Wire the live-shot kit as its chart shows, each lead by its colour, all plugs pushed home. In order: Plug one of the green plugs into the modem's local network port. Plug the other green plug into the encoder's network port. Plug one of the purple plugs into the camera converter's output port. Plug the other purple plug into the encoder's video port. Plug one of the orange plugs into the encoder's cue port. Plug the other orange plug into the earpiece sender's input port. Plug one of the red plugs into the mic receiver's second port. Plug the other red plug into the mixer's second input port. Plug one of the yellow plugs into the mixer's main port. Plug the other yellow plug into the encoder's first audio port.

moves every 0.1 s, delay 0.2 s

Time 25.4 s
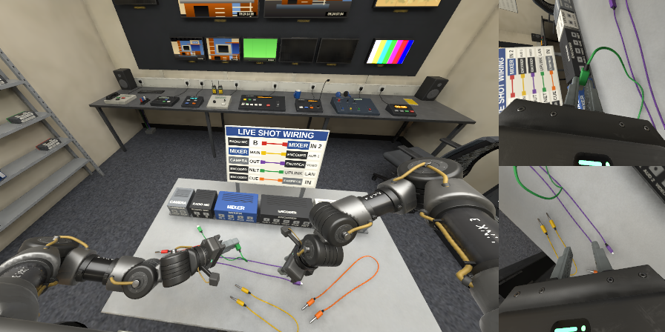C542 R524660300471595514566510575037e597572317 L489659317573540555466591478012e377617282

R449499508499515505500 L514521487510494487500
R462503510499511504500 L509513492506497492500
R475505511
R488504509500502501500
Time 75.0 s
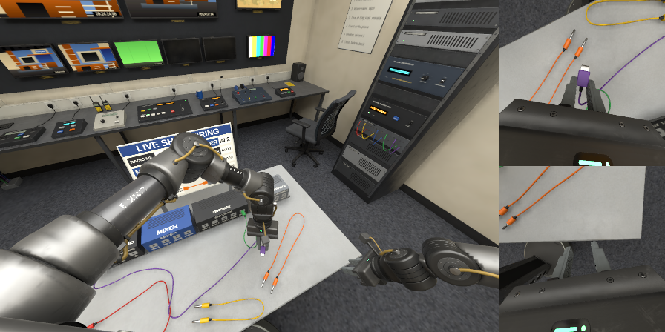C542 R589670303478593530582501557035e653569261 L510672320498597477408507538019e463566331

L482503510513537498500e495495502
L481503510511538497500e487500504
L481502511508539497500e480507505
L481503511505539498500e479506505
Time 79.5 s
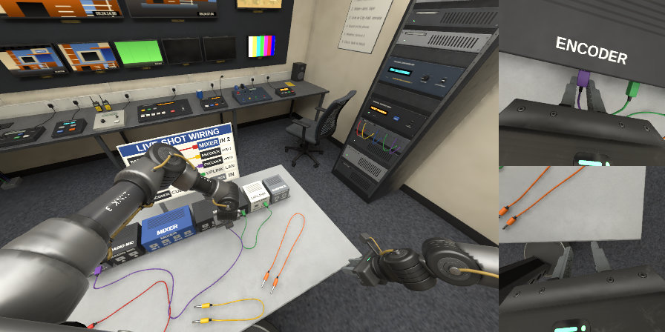C542 R589670303478593530582501557035e653569261 L471687355485594532591500542019e440575333

hold
L502500499500501500513
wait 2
L502499499500500499500
hold
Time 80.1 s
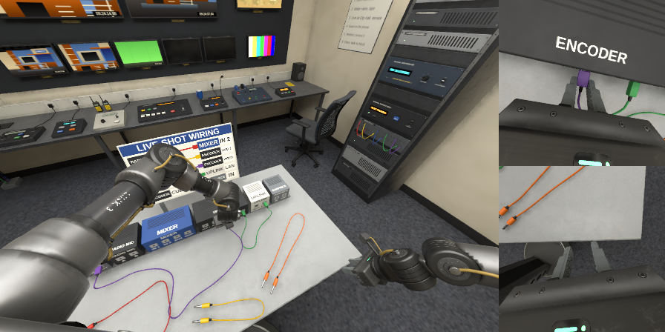C542 R589670303478593530582501557035e653569261 L471687356485594532591501541019e441575333

L501499498
L499500499
hold
R497500500500497500500 L500496498
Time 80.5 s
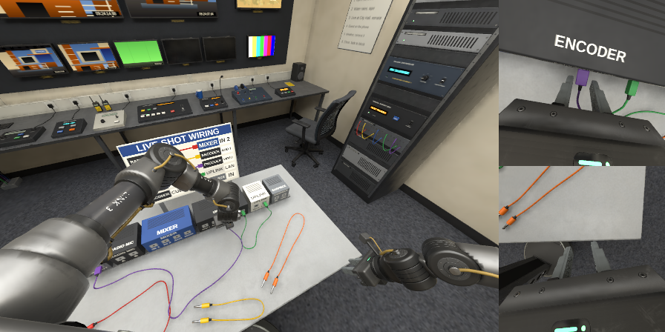C542 R589670303478593530582501557035e653569261 L471687355486594532591500541032e440575333

R491501499500493500500 L501489493499499500500
R484502499500486500500 L501480486499497499500
R477503498500479500500 L499473478498495498500
R469504497500473500500 L491471469496490497503
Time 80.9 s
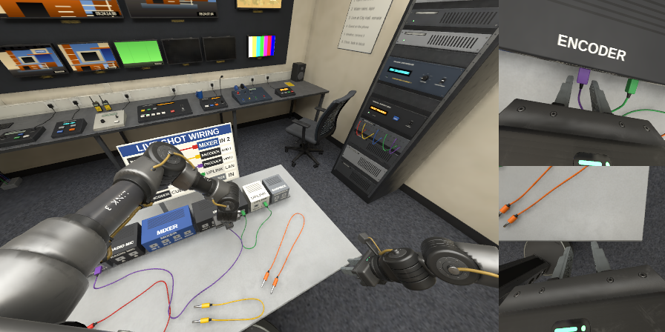C542 R586671302475593528576501565035e652570263 L471683352486594531590500543032e439572334

R464504496500469499500 L481473460493484495500
R460504496500466499500 L471480455492479492500
R459504497500465500500 L463489454491476490500
R459505497500465500500 L459495454491474489500
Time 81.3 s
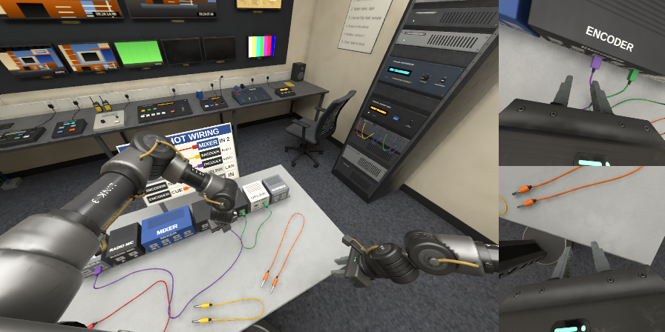C542 R574672301467593518548500588035e646573275 L467673340487596523582498557035e428565335

R460505497500465500500e468504543 L458498454492474488500
R460504496500465500500e462502545 L458499454493474487500e419514471
R460504496500465500500e457502545 L458499454495474486500e413515460
R460505496500465500500e453503543 L460499458496475487500e418513452
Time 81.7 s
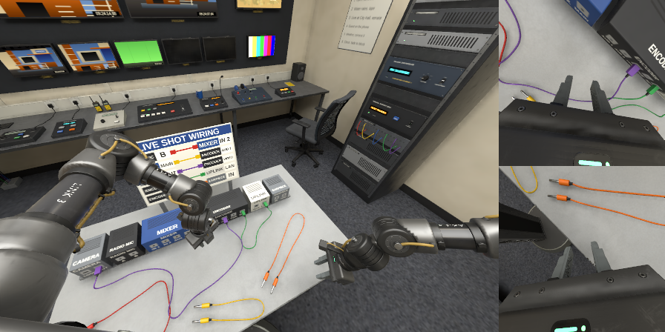C542 R558674300463593500500500600035e633575292 L451671322497599510557494582035e400567328

R460504496500465500500 L465499463498479489500e430508451
R461506496500465500500 L473499471499483491500
R461509496500465500500 L482499479499488493500
R464515496500468500500 L490499488499493496500
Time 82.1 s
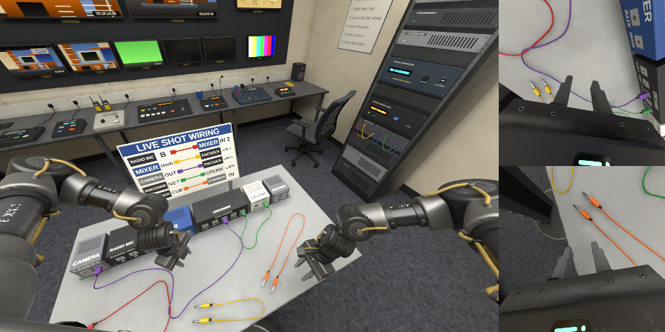C542 R542676299467593482452500588035e613576309 L436670305512599507527490596035e372571309

R469521497500473500500 L495500495
R479524498500481500500
R488522499500489500500 L501500500500500500500
R496515499
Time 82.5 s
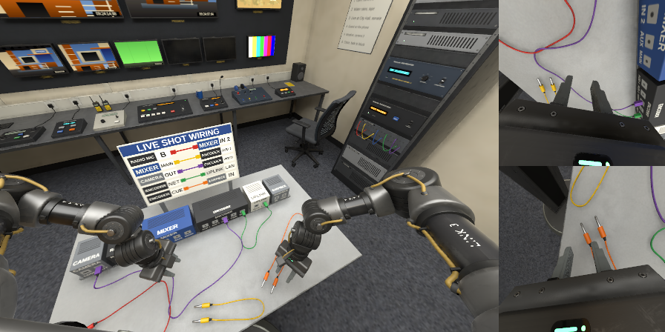C542 R528683297477593470421500561035e592582317 L432670301516598507517490598035e366572302

R500507500500499500500
R501502500
hold
hold
